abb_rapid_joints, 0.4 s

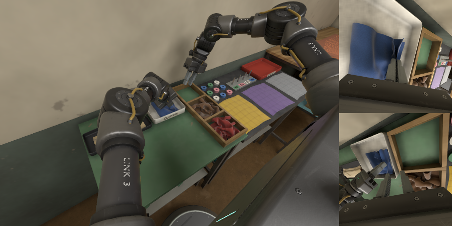R joints 107 38 -124 74 -56 36 -39, 617 -318 134, 0 37 -93, -14 -92 -37, 26. L joints 86 -20 -119 44 -31 14 -16, 626 -216 32, 21 -53 -82, -12 -85 52, 3. Torso joints 755. Base. Camera 161 175 615, 52 -43 -74, -60 -80 5
T_ROB_R: MoveAbsJ [107.4,37.7,-123.6,74.1,-56.2,36.4,-39.3], vmax, fine, tool0;
T_ROB_R: g_MoveTo 25.9;
T_ROB_L: MoveAbsJ [85.8,-19.5,-118.8,43.7,-31.4,14.2,-15.9], vmax, fine, tool0;
T_ROB_L: g_MoveTo 2.7;
Set_torso [754.5];
Set_base [0.0,0.0,0.0];

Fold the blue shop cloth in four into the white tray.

T_ROB_L: MoveAbsJ [85.9,-19.9,-118.7,44.0,-31.2,12.9,-15.8], vmax, fine, tool0;
T_ROB_L: g_MoveTo 16.7;
